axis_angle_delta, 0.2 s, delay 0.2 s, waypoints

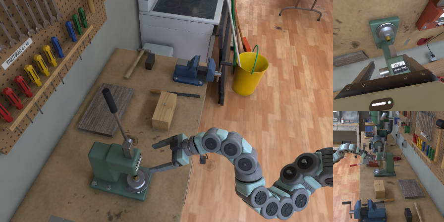R 771 71 220, 80 21 -56, -19 98 9, 96. Base. Camera 632 459 1057, 14 -59 -79, -97 -24 1

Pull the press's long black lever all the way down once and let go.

position: 1.4 -3.4 9.8; rotation: 0.35 -0.66 0.67 16.8; gripper: 6.4
base: 0.0 0.0 0.0
